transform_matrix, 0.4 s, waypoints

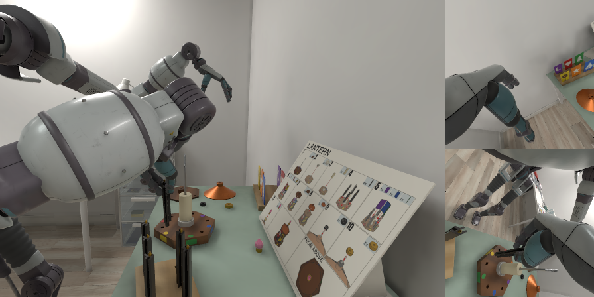R 554 -133 161, 19 42 -89, -90 44 2, 4, tips 22 45 153, 34 69 154, 9 69 154. L 701 502 398, 0 0 -100, -100 0 0, 119, tips 21 14 152, 30 -130 154, 6 -130 154. Base. Camera 657 -726 371, 7 98 -18, 100 -7 2
right matrix: -0.400 -0.896 0.193 0.554 -0.790 0.444 0.423 -0.133 -0.464 0.017 -0.885 0.161; gripper: 0.004; thumb: 0.022 0.045 0.153; index: 0.034 0.069 0.154; middle: 0.009 0.069 0.154
left matrix: -0.001 -1.000 0.000 0.701 -1.000 0.001 0.002 0.502 -0.002 0.000 -1.000 0.398; gripper: 0.119; thumb: 0.021 0.014 0.152; index: 0.030 -0.130 0.154; middle: 0.006 -0.130 0.154
base: 0.000 0.000 0.000

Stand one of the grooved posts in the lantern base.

right matrix: -0.131 -0.990 0.048 0.550 -0.878 0.138 0.458 -0.117 -0.460 0.018 -0.888 0.163; gripper: 0.000; thumb: 0.023 0.061 0.147; index: 0.032 0.062 0.152; middle: 0.008 0.061 0.151
left matrix: -0.001 -1.000 0.001 0.701 -1.000 0.001 0.000 0.502 0.000 -0.001 -1.000 0.398
